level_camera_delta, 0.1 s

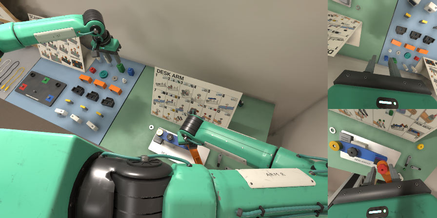R 32 806 204, 0 100 0, 100 0 7, 39. L -310 647 572, 0 100 0, -95 0 30, 37. Base. Camera 968, -10 90 42, 99 11 0

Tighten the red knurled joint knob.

R500500500500446500500 L500500500 B500500500
